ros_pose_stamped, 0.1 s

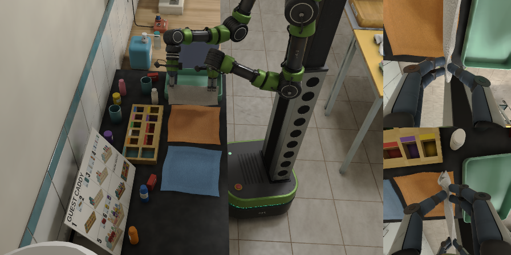R 539 22 164, 0 0 -100, -18 -98 0, 1, tips 0 -8 142, 12 11 145, -12 9 145. L 354 56 162, 0 0 -100, -18 -98 0, 0, tips 0 8 142, 12 -10 144, -12 -9 144. Base. Camera 660 1425 1416, -10 -66 -74, -99 13 2
right_pose: {position: {x: 0.5385, y: 0.0220, z: 0.1639}, orientation: {x: -0.996, y: 0.092, z: -0.002, w: 0.002}}
right_gripper: {position: 0.0009}
right_thumb: {thumb_x: 0.0000, thumb_y: -0.0081, thumb_z: 0.1419}
right_index: {index_x: 0.0115, index_y: 0.0109, index_z: 0.1451}
right_middle: {middle_x: -0.0115, middle_y: 0.0091, middle_z: 0.1445}
left_pose: {position: {x: 0.3542, y: 0.0557, z: 0.1623}, orientation: {x: -0.996, y: 0.093, z: 0.000, w: 0.000}}
left_gripper: {position: 0.0005}
left_thumb: {thumb_x: 0.0000, thumb_y: 0.0082, thumb_z: 0.1419}
left_index: {index_x: 0.0115, index_y: -0.0100, index_z: 0.1443}
left_middle: {middle_x: -0.0115, middle_y: -0.0088, middle_z: 0.1442}
base: {forward: 0.0000, left: 0.0000, turn_left: 0.000}

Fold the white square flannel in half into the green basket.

right_pose: {position: {x: 0.5385, y: 0.0244, z: 0.1638}, orientation: {x: -0.996, y: 0.092, z: -0.002, w: 0.000}}
right_gripper: {position: 0.0000}
right_thumb: {thumb_x: 0.0000, thumb_y: 0.0140, thumb_z: 0.1289}
right_index: {index_x: 0.0115, index_y: -0.0099, index_z: 0.1351}
right_middle: {middle_x: -0.0115, middle_y: -0.0096, middle_z: 0.1356}
left_pose: {position: {x: 0.3543, y: 0.0581, z: 0.1622}, orientation: {x: -0.996, y: 0.093, z: 0.000, w: -0.001}}
left_gripper: {position: 0.0000}
left_thumb: {thumb_x: 0.0000, thumb_y: -0.0134, thumb_z: 0.1291}
left_index: {index_x: 0.0115, index_y: 0.0085, index_z: 0.1354}
left_middle: {middle_x: -0.0115, middle_y: 0.0083, middle_z: 0.1350}
base: {forward: 0.0001, left: 0.0004, turn_left: 0.000}
